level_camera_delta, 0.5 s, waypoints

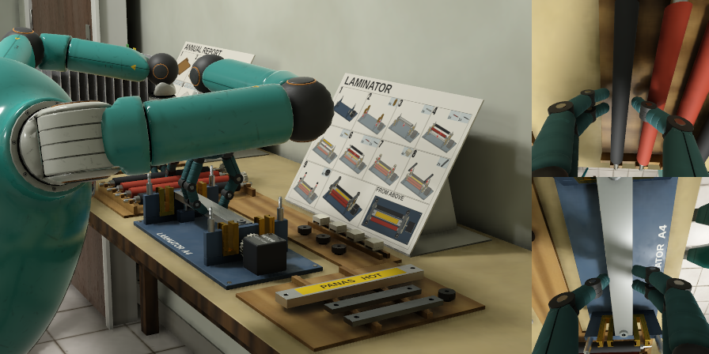R -98 435 1549, -1 100 2, -87 0 -50, 29, tips 0 -23 146, 12 23 147, -12 23 147. L -227 474 1933, 0 100 0, 50 0 -87, 30, tips 0 24 145, 12 -23 146, -12 -23 146. Base. Camera 1308, 0 24 97, 100 0 0

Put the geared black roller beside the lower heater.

R500512500500500500485t500510497i500491497m500493498 L500500500500500500499t500500500i500500500m500500500 B500500500
